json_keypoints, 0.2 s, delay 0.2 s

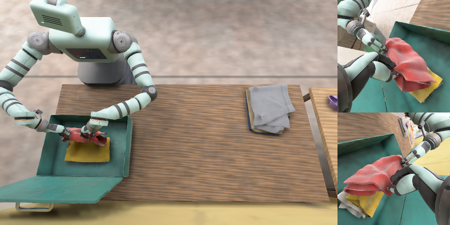R 582 -82 186, 32 0 -95, 0 100 0, 5, tips 15 33 104, 20 50 105, 4 50 105. L 581 62 185, 32 0 -95, 0 100 0, 5, tips 11 -40 102, 18 -54 105, 4 -61 105. Base. Camera 778 482 1135, -33 -1 -94, -1 100 -1
{"right": {"points": [543.3, -82.4, 299.3, 581.9, -94.6, 185.7, 581.8, -70.0, 185.7], "thumb": [14.7, 32.9, 103.7], "index": [19.6, 50.5, 105.1], "middle": [3.9, 49.6, 104.9]}, "left": {"points": [543.3, 62.6, 299.0, 581.3, 74.6, 185.2, 581.3, 49.5, 185.3], "thumb": [11.0, -39.8, 101.7], "index": [17.9, -54.4, 104.8], "middle": [4.0, -60.7, 104.9]}, "base": [0.0, 0.0, 0.000]}

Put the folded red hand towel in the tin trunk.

{"right": {"points": [545.6, -82.6, 291.6, 582.4, -92.5, 177.4, 582.3, -72.5, 177.4], "thumb": [17.4, 63.5, 86.5], "index": [16.2, 29.3, 95.0], "middle": [4.2, 38.5, 99.5]}, "left": {"points": [544.4, 62.8, 291.1, 581.8, 73.0, 177.0, 581.8, 53.0, 177.0], "thumb": [16.9, -63.6, 87.1], "index": [16.7, -34.0, 96.5], "middle": [4.1, -49.6, 101.0]}, "base": [0.1, -0.2, 0.000]}
